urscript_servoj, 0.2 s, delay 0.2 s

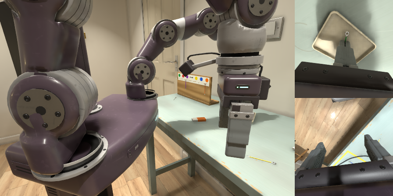R joints -23 8 8 122 0 42 23, 344 -68 156, 0 0 -100, 0 100 0, 94. L joints 26 37 28 72 0 43 160, 479 389 17, 0 0 -100, 10 -100 0, 1. Torso joints 634. Base. Camera 282 -368 322, -32 90 -29, 95 32 -6
servoj([-0.4032, 0.1421, 0.1362, 2.1267, -0.0006, 0.7371, 0.4036]) # right
rq_move(0) # right
servoj([0.4470, 0.6531, 0.4889, 1.2572, 0.0022, 0.7461, 2.7911]) # left
rq_move(253) # left
set_torso([0.634])
set_base([0.000, 0.000, 0.0000])

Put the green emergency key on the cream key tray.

rq_move(212) # left
set_base([0.000, 0.000, 0.0001])
